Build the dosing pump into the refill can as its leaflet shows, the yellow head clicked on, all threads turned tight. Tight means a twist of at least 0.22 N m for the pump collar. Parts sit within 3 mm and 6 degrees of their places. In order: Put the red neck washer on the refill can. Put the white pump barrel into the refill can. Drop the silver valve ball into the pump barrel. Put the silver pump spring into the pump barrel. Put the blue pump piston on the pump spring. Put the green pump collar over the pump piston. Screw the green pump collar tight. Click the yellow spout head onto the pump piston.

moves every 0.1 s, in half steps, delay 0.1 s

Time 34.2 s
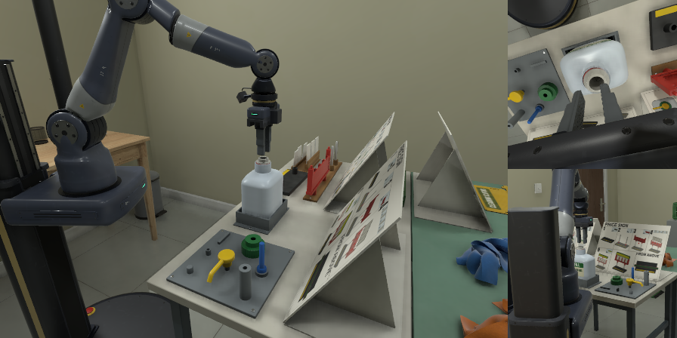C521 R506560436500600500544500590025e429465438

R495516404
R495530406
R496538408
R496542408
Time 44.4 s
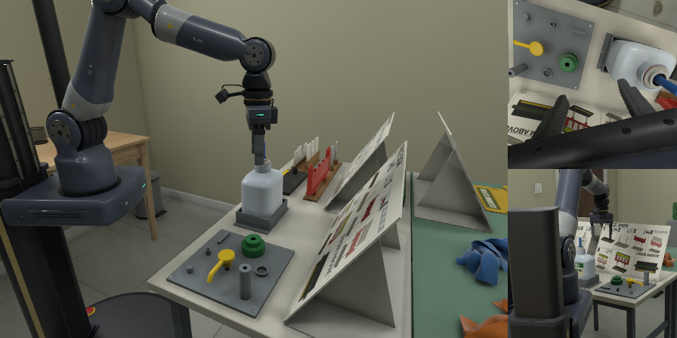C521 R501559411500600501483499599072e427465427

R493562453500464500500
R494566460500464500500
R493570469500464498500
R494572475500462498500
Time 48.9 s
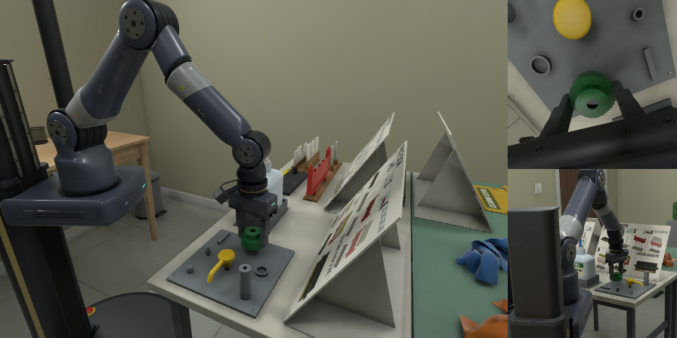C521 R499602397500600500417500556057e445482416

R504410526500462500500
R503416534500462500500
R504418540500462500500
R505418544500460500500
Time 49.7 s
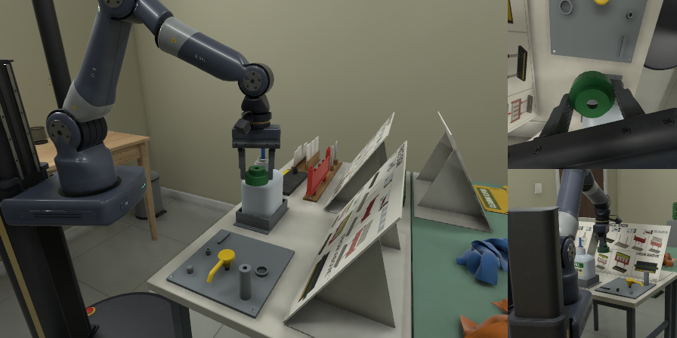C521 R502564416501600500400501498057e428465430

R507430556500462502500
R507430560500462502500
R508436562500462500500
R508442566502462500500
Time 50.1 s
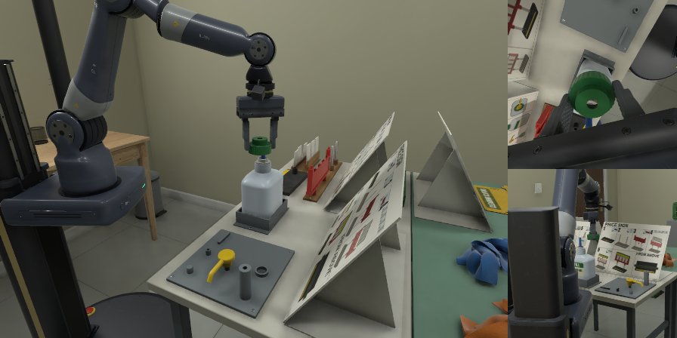C521 R503551426500600499404500473057e425463434

R509464569502462500500
R509490567500464500500
R507516545500470500500
R503530518502480500500
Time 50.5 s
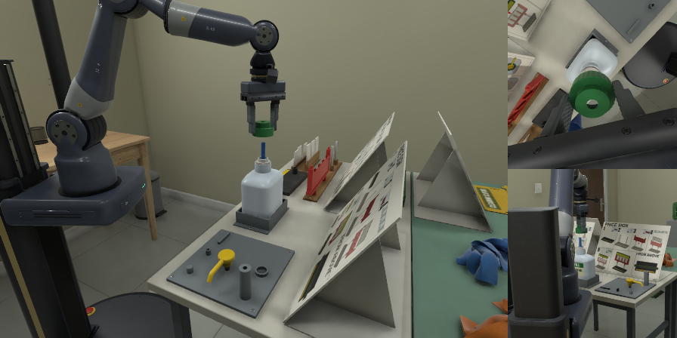C521 R506546441500600499415499448057e425463439

R498524502502490500500
hold
hold
hold
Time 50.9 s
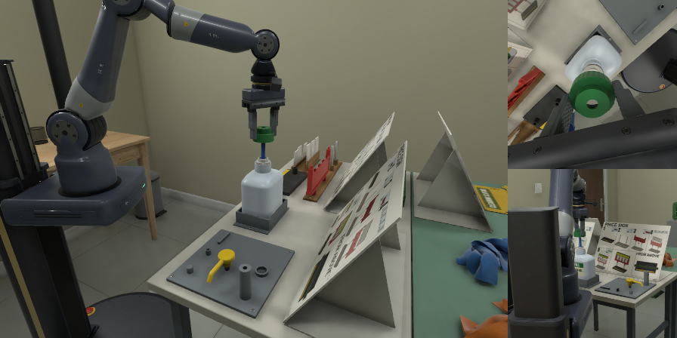C521 R506550442500600500418500442057e426463440

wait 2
R497516496
R497532496
R497542496
R499538496
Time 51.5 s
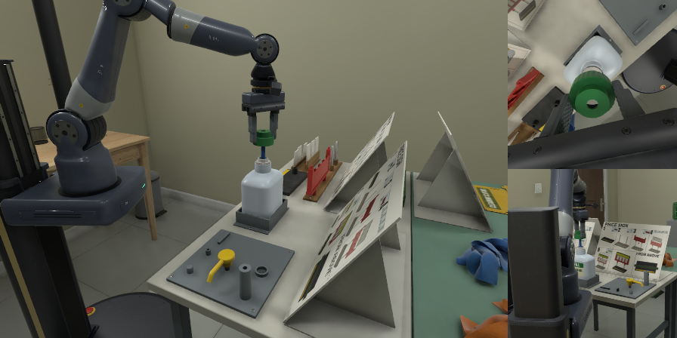C521 R506554442500600500418500442057e428465440

R498530498
R498520498
R498508500
hold
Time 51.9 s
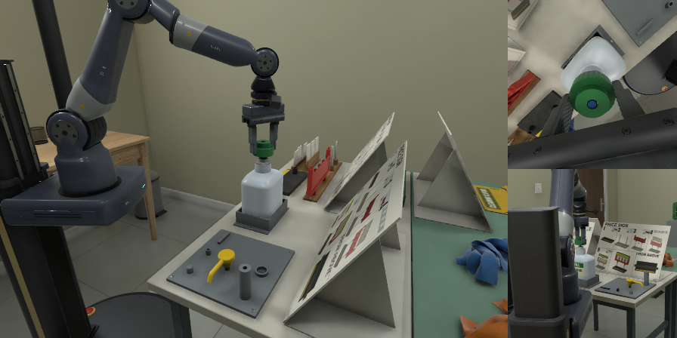C521 R506560441500600500418500442057e430466440

hold
hold
R498516498
R498530498
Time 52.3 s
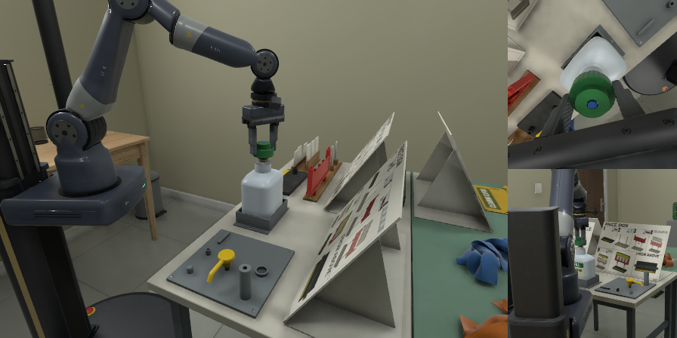C521 R506562441500600500418500442057e430466440

R498530498
R498522500
hold
hold
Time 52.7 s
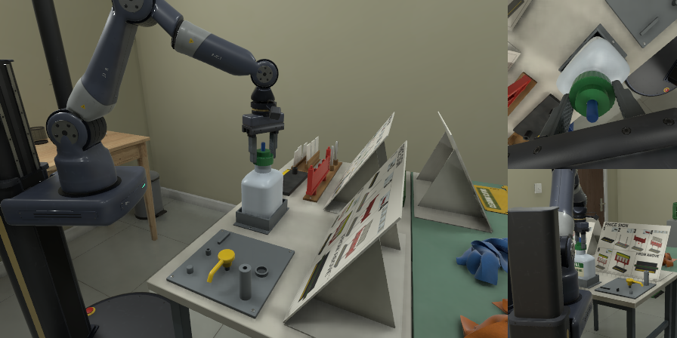C521 R506566441500600500418500442057e432467440

R498504500500500500510
R498504500500500500507
hold
R500500498
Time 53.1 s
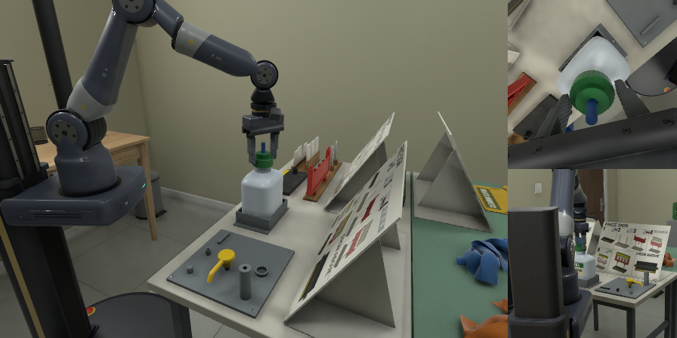C521 R506567442500600501418500442064e432467440

hold
R498498498
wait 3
R498502500
R498504500500500500460
R498502500500500500460
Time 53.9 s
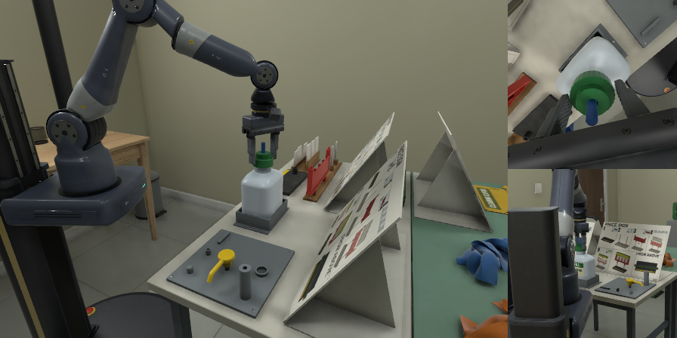C521 R506567442500600500418500442062e432467440

R498500500500500498460
R498500500500500498490
R500500500500506500490
R500500500500546500490
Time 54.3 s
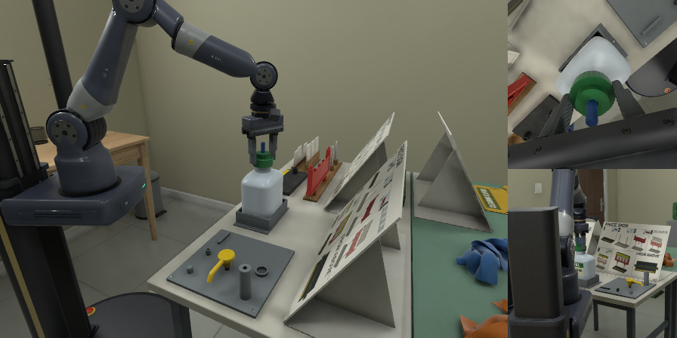C521 R505568442500600500418500443057e432467440

R498500498500588500500
R498500498498608500500
R498500498498610500500
R498502498500612500500
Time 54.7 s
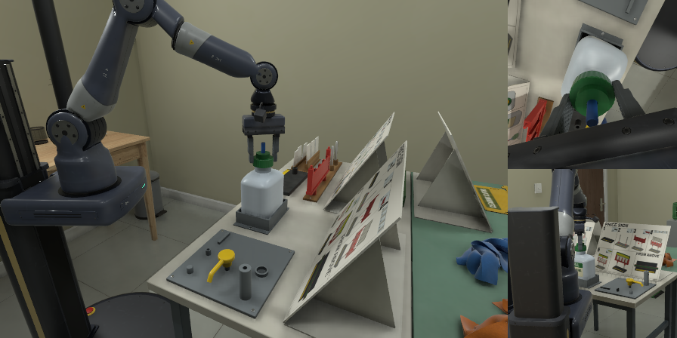C521 R506568442500600500400500504057e432467440

R498502498500610502500
R498500500500610502500
R498502500500610502500
R498502500500610502500
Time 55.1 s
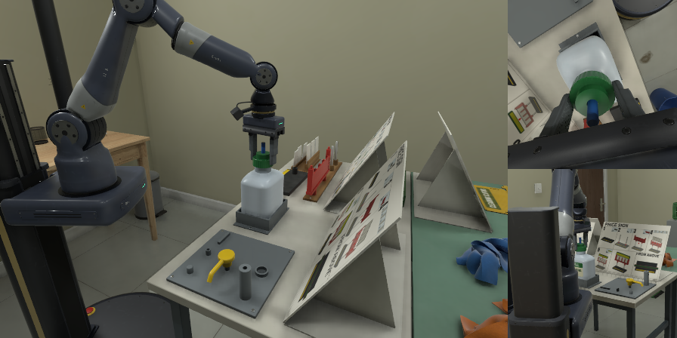C521 R506568442501600500435501576057e432467440

R498502500500612502500
R498502500500614502500
R498502500502612502500
R498502500502612502500
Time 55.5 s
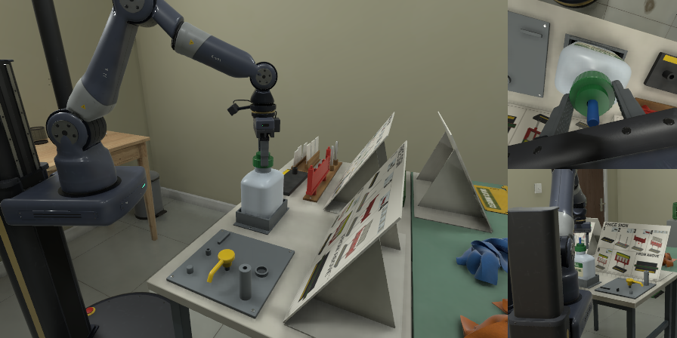C521 R506568442501600499513501599057e432467440

R498502500502612502500
R498502500502612502500
R498502500502612502500
R498502500502612502500
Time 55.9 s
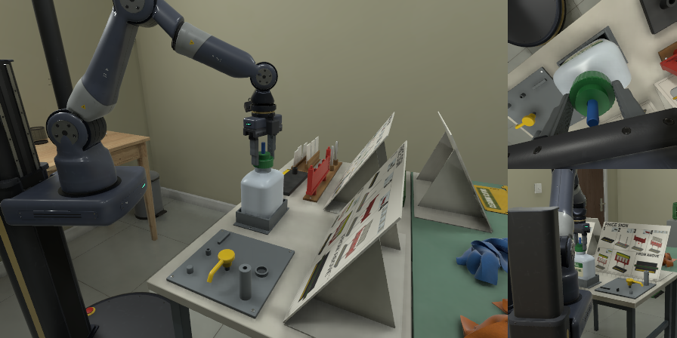C521 R506568442500600499582500557057e432467441

R498502500502610502500
R498502500502612500500
R498502500502610500500
R498502500502610500500
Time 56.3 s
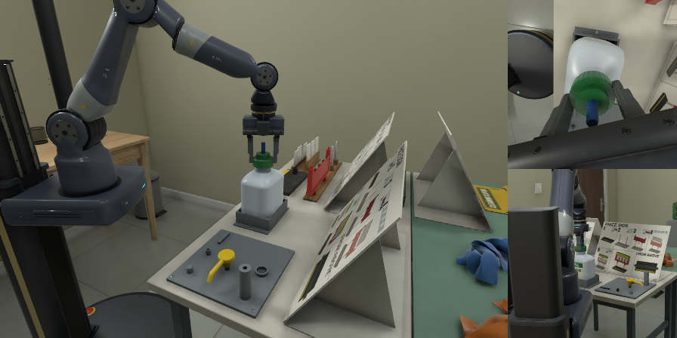C521 R506568442500600499597500477057e432468441

R498502500502612500500
R498502500502614500500
R498502500502604500500
R498502500502564500500
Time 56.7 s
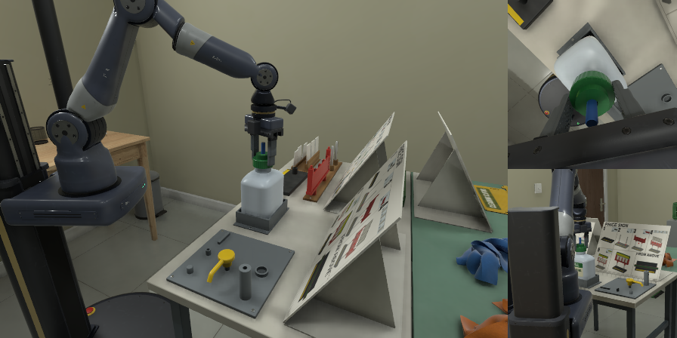C521 R506568442500600499549500413057e432468440

R498502500502524500500
hold
hold
R498502500502498498510
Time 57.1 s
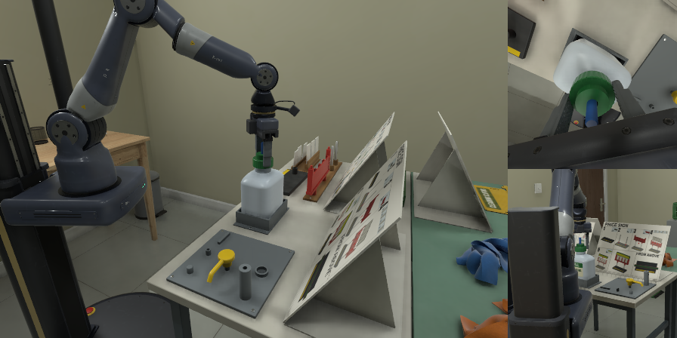C521 R506568442500600499530500405057e432468440

R498502500502498498509
hold
hold
R500498498500492500500
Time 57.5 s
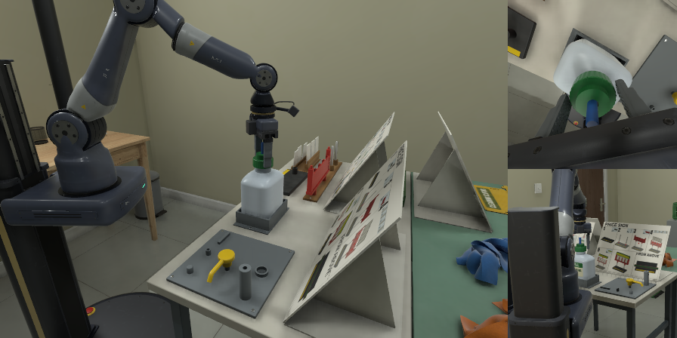C521 R505569442500600500531500405066e432468440

R500498500500454500500
R498498500500412500500
R498498498500392500500
R498498498500390500500
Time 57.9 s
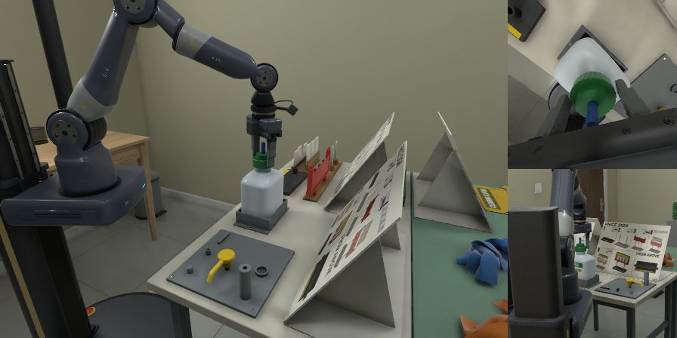C521 R506569442500600500561500421066e432468440

R498500498502388500500
R498500500502390500500
R498500498500388498500
R498498500500390498500
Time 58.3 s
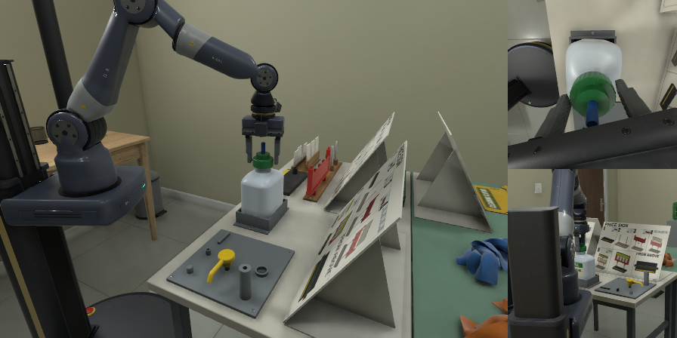C521 R506569442500600500600500502066e432468440

R498498500500388500500
R500498498500390500500
R500500498500386500500
R498498498502388500500
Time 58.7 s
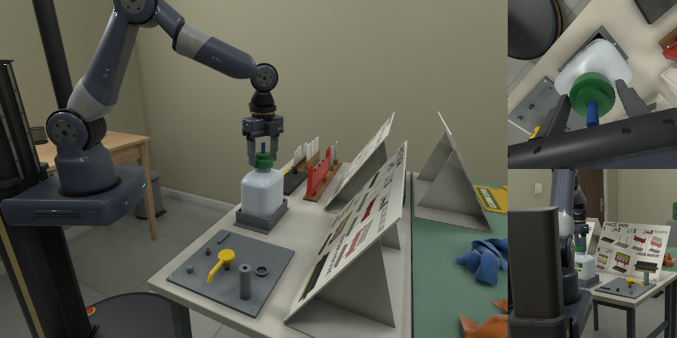C521 R506569442500600500573500568066e433468440

R498498500502388500500
R498498498500390498500
R498500498500388498500
R498500498500390500500
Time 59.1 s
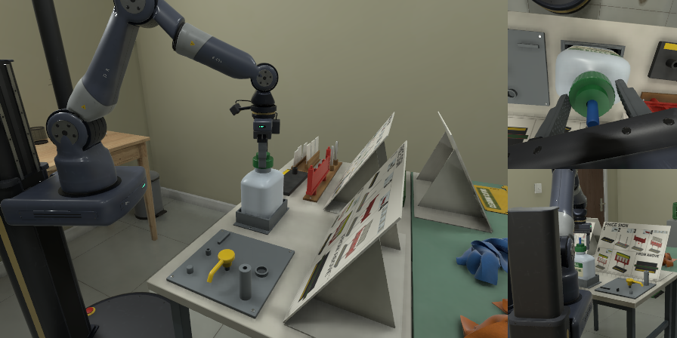C521 R506568442500600500498500600066e432468440

R498498500500388500500
R498498500500390500500
R498498498500388498500
R500500498500386498500
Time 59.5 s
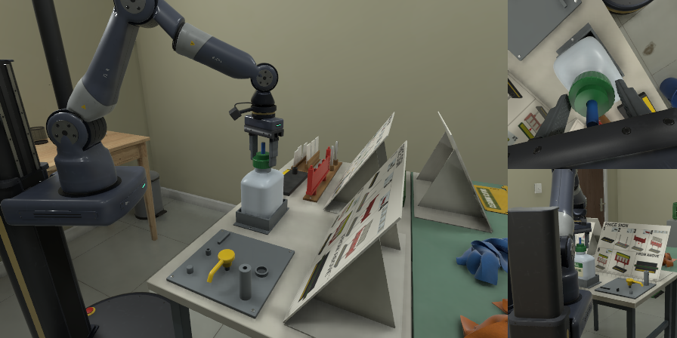C521 R506569442500600500418500557066e432468440

R498498498500390500500
R498498500500390500500
R498498500500388500500
R498500500500396498500
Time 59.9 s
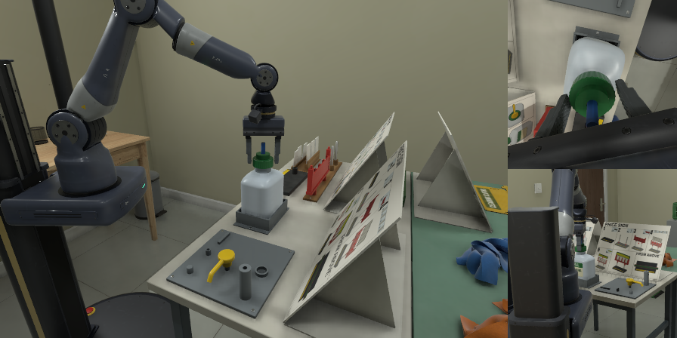C521 R506568442500600500403500478066e433468441

R498500498502436498500
R498498498502476500500
hold
R500498500500500500460
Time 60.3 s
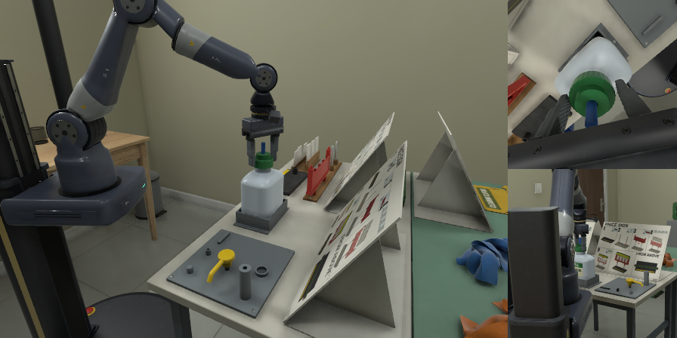C521 R506568442500600500419500442066e432468440

R498500498500500500460
R498500498500500500460
R498500498500500500460
R498500498500508500490
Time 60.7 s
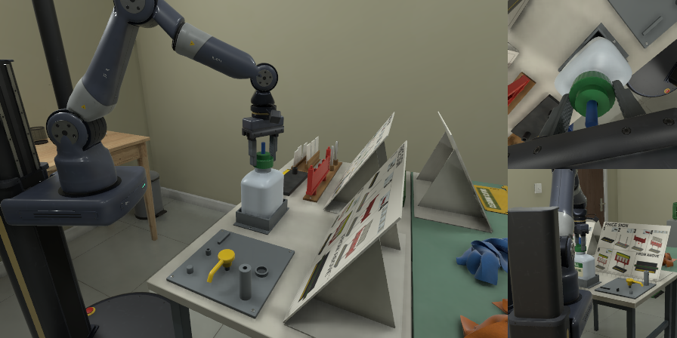C521 R506568442500600500419500442057e432468440

R498500498500548500490
R498500498498588500490
R498500498498608500500
R498500500500612500500
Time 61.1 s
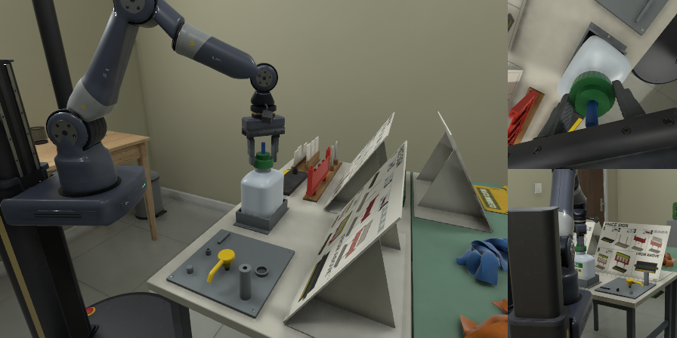C521 R506569442500600500402500482057e432468440

R498500500500612502500
R498500498500610502500
R498500498500612502500
R498500498500612502500
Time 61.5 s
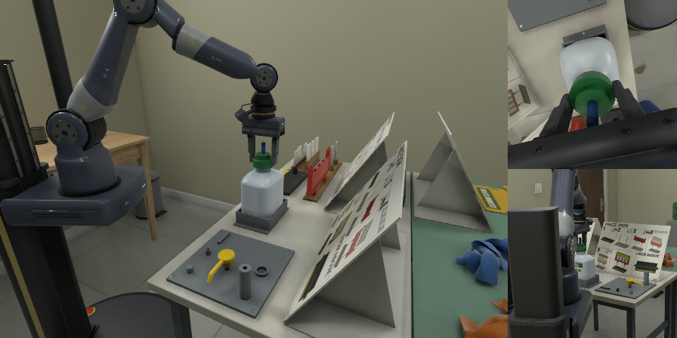C521 R506569442501600500421501561057e432468440

R498500500500612502500
R498500500500610502500
R498498500502610502500
R498498500502612500500
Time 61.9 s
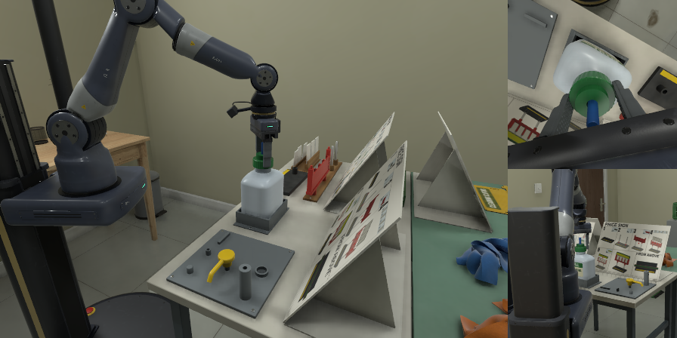C521 R506569442500600499482501598057e433468441

R498498500500614500500
R498498500500612502500
R498498498502610500500
R496498499502612500500
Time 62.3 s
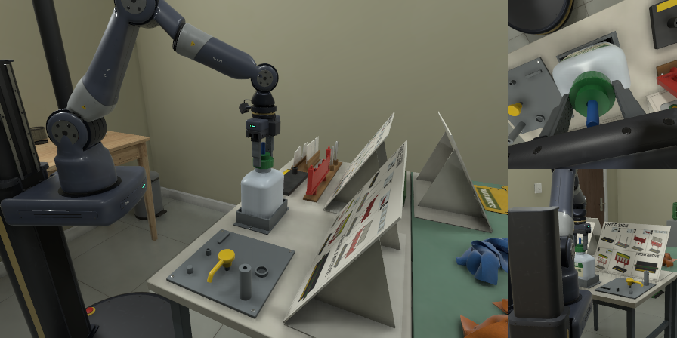C521 R506569442500600499569501573057e433468440

R498498500500612500500
R498498500500612500500
R498498500500610500500
R498498498502612500500
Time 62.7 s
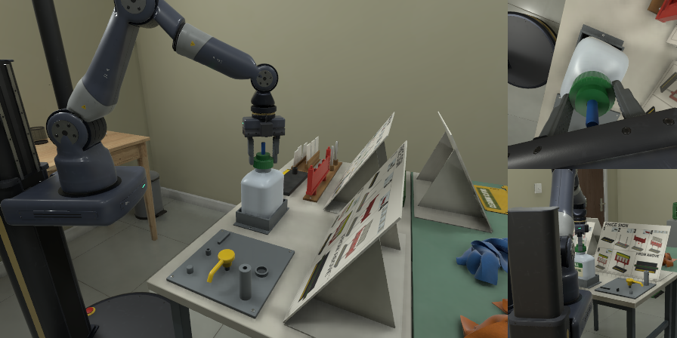C521 R506569442500600500600500508057e433468440

R498498498500614500500
R498498500500612500500
R498498500500610500500
R498498498500604500500
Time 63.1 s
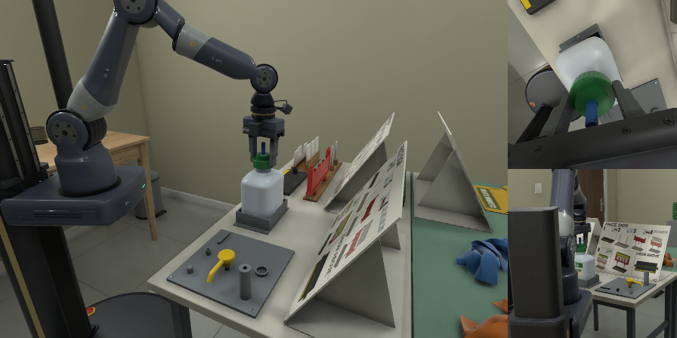C521 R506569442500600500565500424057e433468440

R498498498500564500500
R498498498500524500500
hold
hold
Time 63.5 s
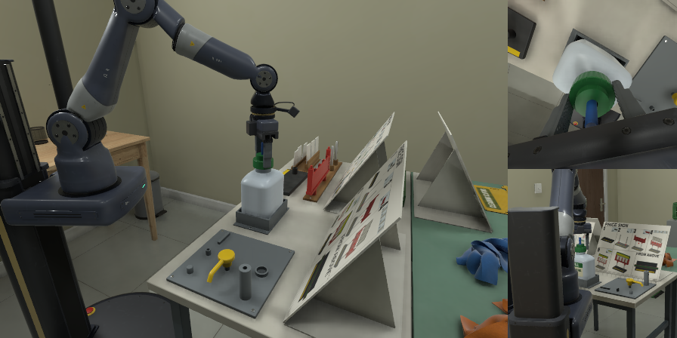C521 R506569442500600500531500405057e433468440

hold
hold
hold
R498496498
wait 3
R498498498502500500510
R498498498502500500509
hold
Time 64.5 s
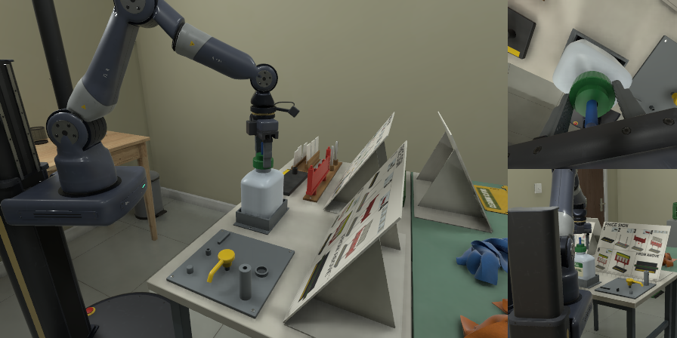C521 R506569442500600500531500405058e432468440

hold
R498498500500476500500
R498498500500432500500
R500500500500400500500
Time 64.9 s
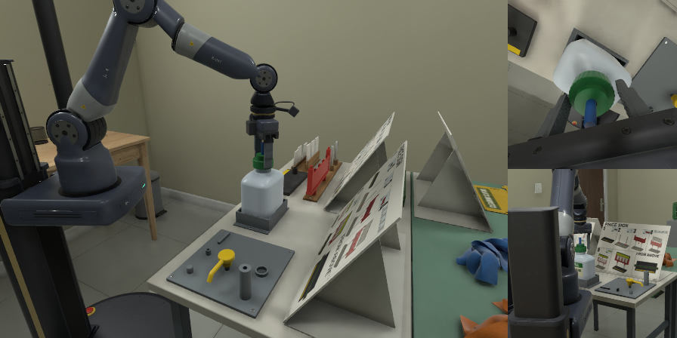C521 R505569442500600500538500407066e432468440

R500500498500388500500
R498500498500388498500
R498498498500390498500
R498498500500390500500
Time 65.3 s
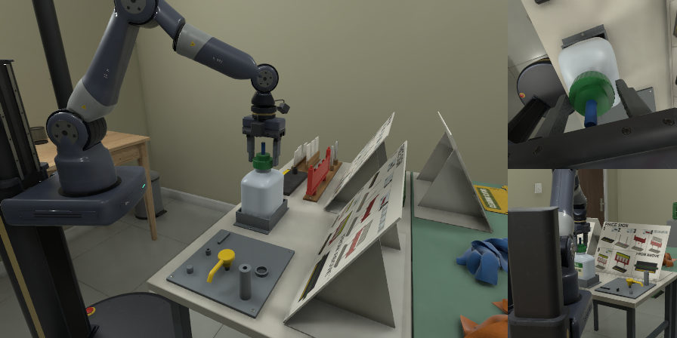C521 R506569441500600500596500471066e433468440

R498498500500390500500
R498500498502388500500
R498498498502388500500
R498498498500388500500
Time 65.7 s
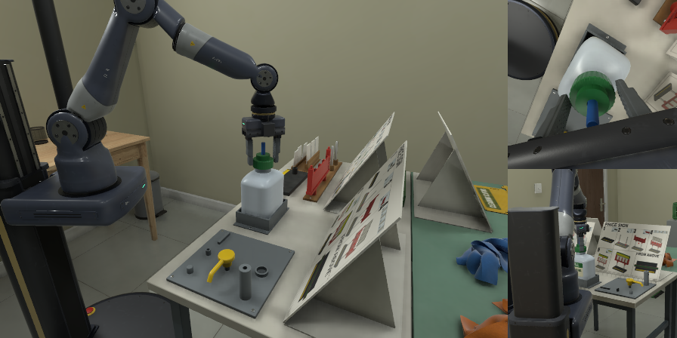C521 R506569442500600500591500542066e433468440

R498498500500388498500
R498500500500388498500
R498500498500388500500
R498498498500390500500
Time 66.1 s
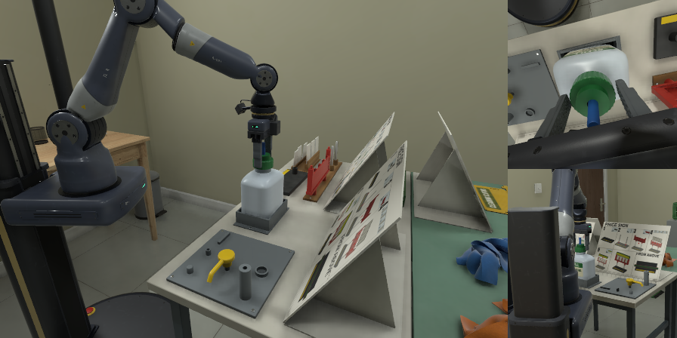C521 R506569442500600500518500598066e433468440

R500498498500390500500
R498498498500390500500
R498500500500388500500
R498498500502390500500
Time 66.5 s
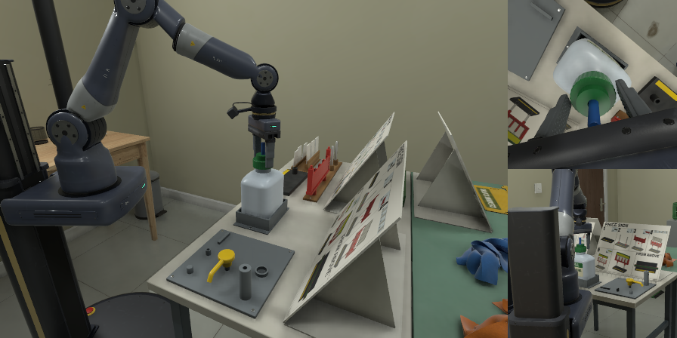C521 R506569441500600500448500586066e433468440

R498498498502388498500
R498498498500388498500
R498500498500388498500
R500500500500414500500
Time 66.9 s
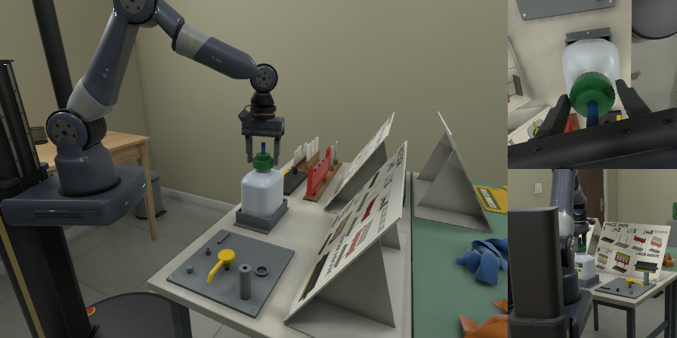C521 R505569441500600500402500519066e432468440

R498498498500458500500
R498498500500488500500
hold
R500498498500500500460
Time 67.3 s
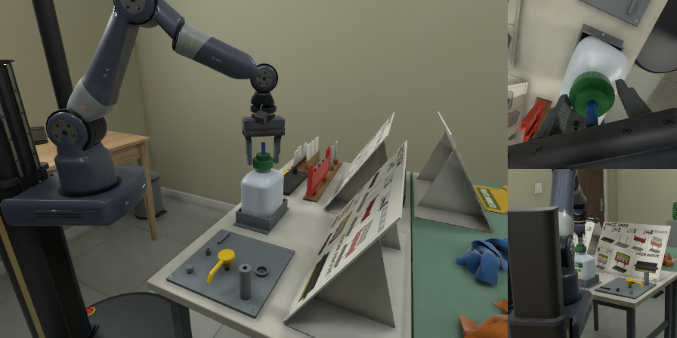C521 R506569442500600500402500480066e433468440

R498498498500500500460
R498500498500500500460
R498500500500500500460
R498500500500502500490
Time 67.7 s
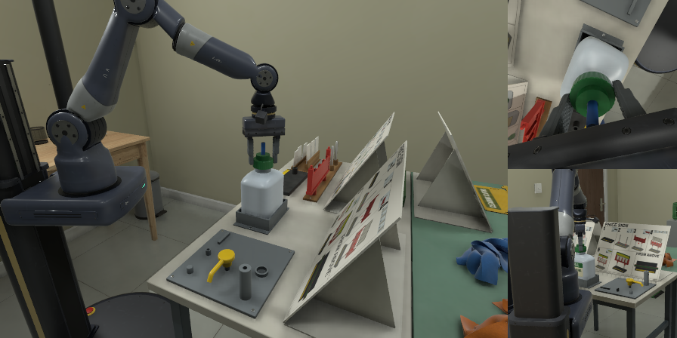C521 R506569441500600500402500480058e433468440

R498500500500502500490
R498500498500524500490
R498500498500568500500
R498500500500602500500
